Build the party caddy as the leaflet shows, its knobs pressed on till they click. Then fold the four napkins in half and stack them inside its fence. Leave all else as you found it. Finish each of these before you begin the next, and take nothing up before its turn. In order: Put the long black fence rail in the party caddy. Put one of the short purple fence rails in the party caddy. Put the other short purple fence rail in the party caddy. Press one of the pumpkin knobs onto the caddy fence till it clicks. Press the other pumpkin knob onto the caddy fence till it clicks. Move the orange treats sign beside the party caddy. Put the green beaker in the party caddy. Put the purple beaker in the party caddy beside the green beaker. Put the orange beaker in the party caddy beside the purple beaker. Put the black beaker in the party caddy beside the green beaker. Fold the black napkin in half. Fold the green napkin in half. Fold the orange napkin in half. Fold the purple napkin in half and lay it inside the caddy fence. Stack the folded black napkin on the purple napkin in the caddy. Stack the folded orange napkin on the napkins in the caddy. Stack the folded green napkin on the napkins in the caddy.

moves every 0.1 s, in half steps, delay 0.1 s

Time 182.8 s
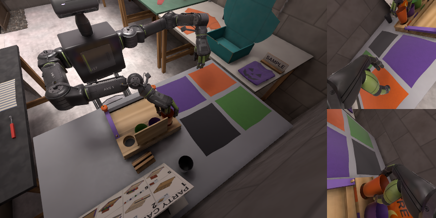C556 R506651350520593469595474483054t514512624i524580625m507583625r490543556l478542551e399616347 L553645437500600500480500598056t515489625i524418625m506418625r490459566l479461560e512623519

hold
Rt501509500
R498502501
R497506499
R497508499
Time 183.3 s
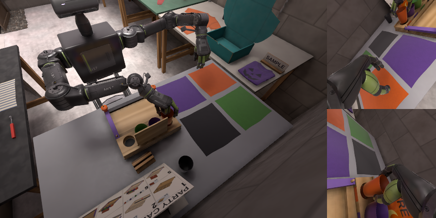C556 R506651350520593469595474483054t515512625i524580625m507583625r490543556l478542551e399616347 L553645437500600500480500598056t515489625i524418625m506418625r490459566l479461560e512623519

R497506499
R498508501e504498503
R498508501
R498508501
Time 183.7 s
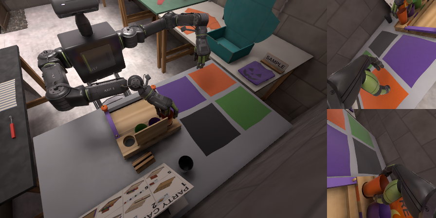C556 R506653350520593469595474483054t515512625i524580625m507583625r490543556l478542551e399617347 L553645437500600500480500598056t515489625i524418625m506418625r490459566l479461560e512623519

R496510502
R496510502
R497508499
R497508499t502509499
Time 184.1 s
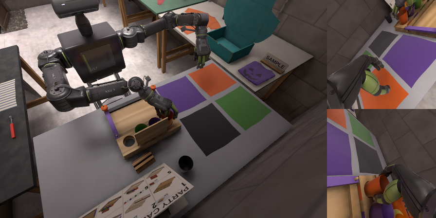C556 R506656350520593469595474483054t515512625i524580625m507583625r490543556l478542551e399618347 L553645437500600500480500598056t515489625i524418625m506418625r490459566l479461560e512623519

R498508501
R498508501
R498508501
R496506500
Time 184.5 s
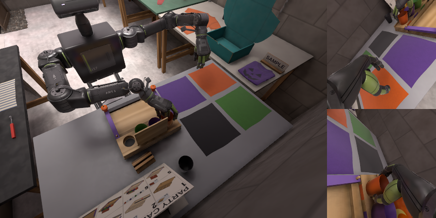C556 R506658350520593469595474483054t516512624i524580625m507582625r490543556l478542551e399619347 L553645437500600500480500598056t515489625i524418625m506418625r490459566l479461560e512623519

R496504502
R498502501
R498502501
R497502499
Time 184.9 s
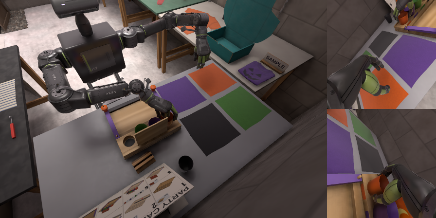C556 R506659350520593469595474483054t516512624i524580625m507582625r490543556l478542551e399620347 L553645437500600500480500598056t515489625i524418625m506418625r490459566l479461560e512623519

R496502500
R496502500t499509499
R497504499
R497506499
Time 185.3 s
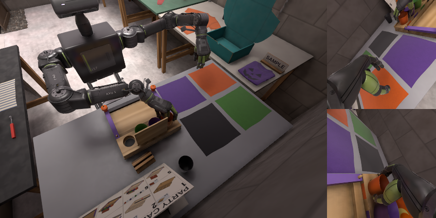C556 R505660350520593469595474483054t515512624i524580625m507583625r490543556l478542551e399621347 L553645437500600500480500598056t515489625i524418625m506418625r490459566l479461560e512623519

R498498501
R497496499
hold
hold
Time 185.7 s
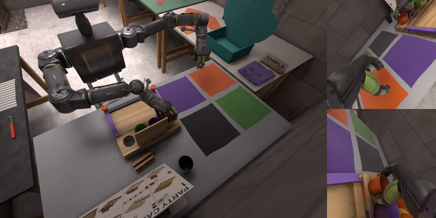C556 R506660350520593469595474483054t515512624i524580625m507583625r490543556l478542551e399621347 L553645437500600500480500598056t515489625i524418625m506418625r490459566l479461560e512623519

hold
hold
R498498501t501506500i499496500m499496500
Rt500502500i500499500m500499500
Rt500499500i500501500m500501500
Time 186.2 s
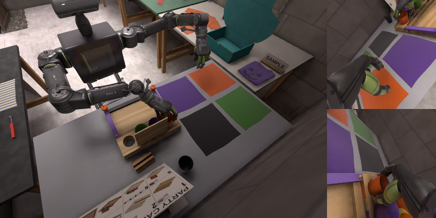C556 R506660350520593469595474483054t515512624i524580625m506583626r490543556l478542551e399621347 L553645437500600500480500598056t515489625i524418625m506418625r490459566l479461560e512623519

Rt500497500i500503500m501504500
Rt500495500i500505500m500505500
Rt500495500i500506500m500505500r500499502l500499504
Rt500497500m500501500r500498506l500499503
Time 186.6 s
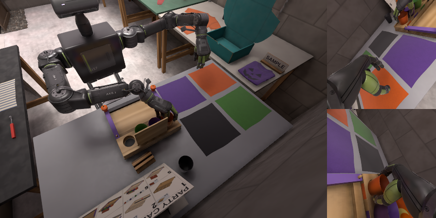C556 R506660350520593469595474483061t515509624i524583625m507586626r490543556l478542551e399621347 L553645437500600500480500598056t515489625i524418625m506418625r490459566l479461560e512623519

Rr500499504l501498506
Rl500500503
Rr500500502l500500503
Rl500500502
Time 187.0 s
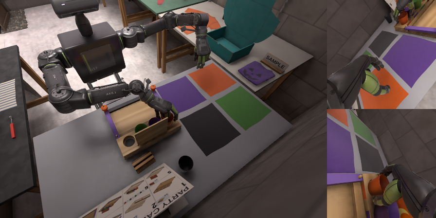C556 R506660350520593469595474483066t515506624i524587625m507588626r490541561l478540556e399621347 L553645437500600500480500598056t515489625i524418625m506418625r490459566l479461560e512623519

Rr500500502
Rr500500502
Rr500500502l501500501
R497496499r500500502 L498496501499498498500
R497494499 L497496499499494498500
R498492501r500499501l500499501 L499494498499488498500
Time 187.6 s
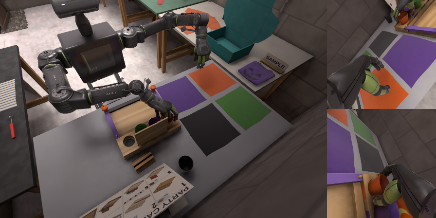C556 R506660350520593469595474483067t515506624i524587625m507587626r490541564l479540559e399621347 L553645437500600500480500598056t515489625i524418625m506418625r490459566l479461560e512623519

R498490501r500499501 L501492497498484496500
R498488501 L503490496497478495500
R497486499 L503490496495472494500
R496484502 L503490496494470492500
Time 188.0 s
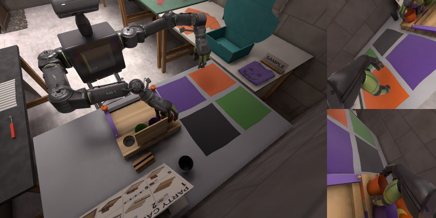C556 R506659350520593469595474483067t515506624i524587625m507587626r490540566l478539560e399620347 L554644436503600499468502595056t515489625i524418625m506418625r490459566l479461560e511623520

R496480502 L503488496495470491500
R498478501 L504488495496468493500
R499480498501502502500 L504490495496468493500
R500480500503504501500 L504490495496468493500
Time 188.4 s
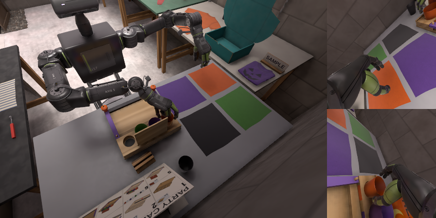C556 R506655350520593469595474483067t515506624i524587625m507587626r490540566l478539560e399618347 L555642435509600496448508585056t515489625i524418625m506418625r490459566l479461560e510622522

R501478502503504501500t500495500i499506500m500506500 L504488495495468491500
R501478502504504500500t500494500 L503488494494468492500
R501480502505506502500 L503488494495468494500
R503482501505508502500i500502500 L503490494496468493500
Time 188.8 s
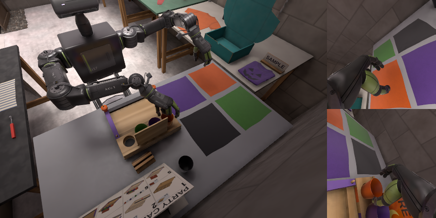C556 R506651350518594470595475480075t514502624i524592625m507592626r490540566l478539560e400616348 L557640434515599496430514570056t515489625i524418625m506418625r490459566l479461560e510622521

R504482503507510501500 L503490494496468493500
R505484504510512502500 L503488494496468493500
R506484503510512502500 L504488495495468491500
R506484503508512503500 L503490494495470491500
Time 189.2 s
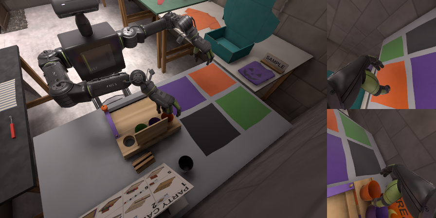C556 R507648351515596475593478472079t514500624i523594625m507593626r490540566l478539560e403614350 L559638432521598497416520550056t515489625i524418625m506418625r490459566l479461560e513623517

R505484502508512503500 L502490495496470493500
R506486503511512503500 L503488494496468493500
R506486503511512503500 L503488494496468493500
R506486503510512502500 L503490494496470493500
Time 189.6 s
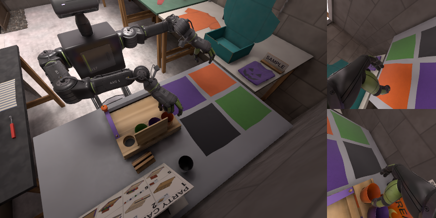C556 R509645352510598481591483462079t514500624i523594625m507593626r490540566l478539560e407613354 L560636431527596499408526529056t515489625i524418625m506418625r490459566l479461560e518624510

R506486503510514502500 L504490495496470493500
R505486504508512503500 L504488495496468493500
R505488504508510503500 L503490494496468493500
R504490503507508501500 L503490494496470493500e515502460
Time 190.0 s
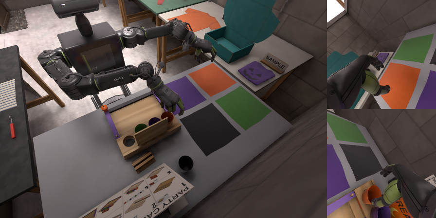C556 R511643353507599487587488453079t514500624i523594625m507593626r490540566l478539560e411611358 L562634430532595503405532506056t515489625i524418625m506418625r490459566l479461560e522626501

R501492502505508502500 L503490494496472493500
R500494500503506501500e509488513 L502490495497476495500e505472479
R501496502503504501500e505486513 L500494496498482496500e498454492
R499494503e506488511 L500492500498486496500e496456502
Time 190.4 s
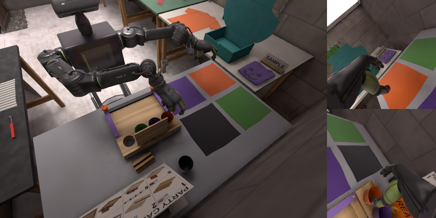C556 R512642353505599491585491447079t514500624i523594625m507593626r490540566l478539560e413609361 L563633428535593507408536486056t515489625i524418625m506418625r490459566l479461560e525625493

R497494504502502499500e506492508 L498494501498490496500e500472500
Re505494504
L498498501500498500500
R497496499500500500500
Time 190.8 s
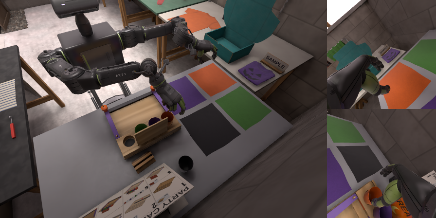C556 R512641354505600493584492446079t514500624i523594625m507593626r490540566l478539560e413607362 L564632429537593509410538478056t515489625i524418625m506418625r490459566l479461560e524618493

hold
hold
L499498498500504500500t500497500i500504500m500504500
L502498495501506502500t500495500i500505500m500505500
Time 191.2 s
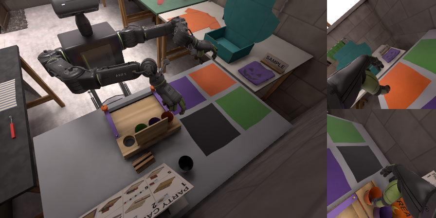C556 R512641354505600493584492446079t514500624i523594625m507593626r490540566l478539560e413607362 L564632429536593509410537478056t515489625i524418625m506418625r490459566l479461560e524618493

L508500489502512504500i500505500m500505500
L512502485502516504500t500496500i500505500m500505500
L518504482503522505500t499496500
L522506477504528507500i500502500
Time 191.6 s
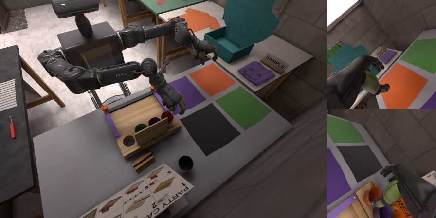C556 R512641353505600493584492446079t514500624i523594625m507593626r490540566l478539560e413607362 L566633426535593507408536486046t516484625i524424625m506423625r490459566l479461560e524618493

L524506476502530508500t500489498i499505499m500505498r500500498l500500498
L525506474502530508500t500499500i499500500m500501500r500500501l500501500
L526506473504530507500i500499500m500499500r500500501l500500501
L526506471504532507500l500500501
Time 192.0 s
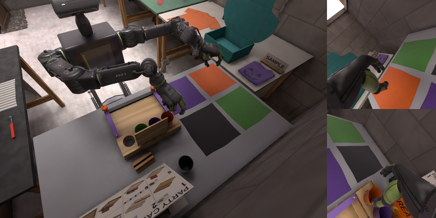C556 R512641354505600493584492446079t514500624i523594625m507593626r490540566l478539560e413607362 L571635421530595503405530507034t515477624i523428625m506428624r490460565l479461559e524619494

L524506472502532508500
L525506474502532508500
L525506474504532507500
L525506474504530507500e502492487
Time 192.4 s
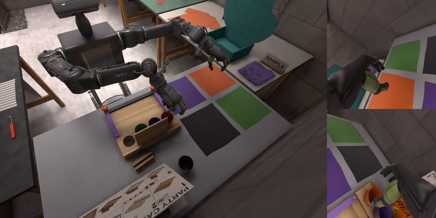C556 R512641353505600493584492446079t514500624i523594625m507593626r490540566l478539560e413607362 L577637415524597499407523530040t515481625i524426625m506425625r490459566l478461560e524620494

L524506472503530510500
L526506473503530510500
L526506473504532507500
L526506471504532507500
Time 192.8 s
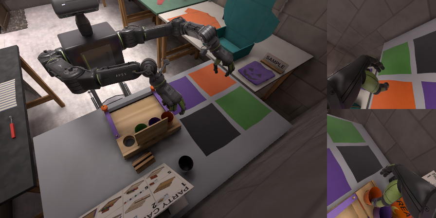C556 R512641353505600493584492446079t514500624i523594625m507593626r490540566l478539560e413607362 L583639408516599498415515551040t515481625i524426625m506425625r490459566l478461560e525618490

L524506472502532508500
L526506471502532508500
L526506473504530507500
L526506471504530507500
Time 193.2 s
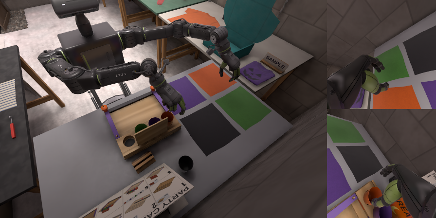C556 R512641353505600493584492446079t514500624i523594625m507593626r490540566l478539560e413607362 L589642402509600497429509570040t515481625i524426625m506425625r490459566l478461560e526617481

L523506475504530507500
L521506476503528505500
L517504480502522504500
L514502484502518504500
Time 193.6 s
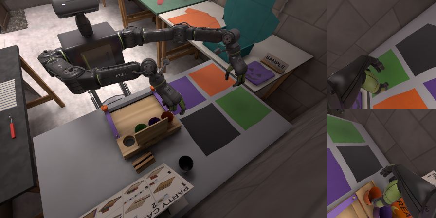C556 R512641353505600493584492446079t514500624i523594625m507593626r490540566l478539560e413607362 L595644396503600499445503584040t515481625i524426625m506425625r490459566l478461560e526615465

R496498502 L509500491502512504500
L500500496501508502500e471476418
Le480484449
hold
